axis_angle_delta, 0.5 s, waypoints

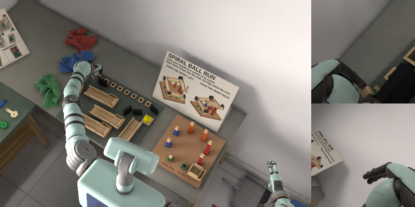R 457 -462 1043, 49 29 -82, 71 41 57, 81, tips 13 -10 103, 18 89 104, 3 90 105. L 623 584 756, 0 0 -100, -100 0 0, 6, tips 13 -25 105, 13 -51 106, 6 -36 62. Base. Camera -203 -299 2501, 42 25 -87, 53 -85 1

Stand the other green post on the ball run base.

right position: 0.0 0.0 0.0; rotation: -0.83 -0.52 0.21 0.1; thumb: 0.0 0.0 0.0; index: 0.0 0.0 0.0; middle: 0.0 0.0 0.0
left position: 0.0 -0.2 1.8; gripper: 0.0; thumb: 0.1 -1.4 -0.5; index: 0.2 1.3 -0.5; middle: 0.0 0.0 -0.5
base: 0.0 0.0 0.0
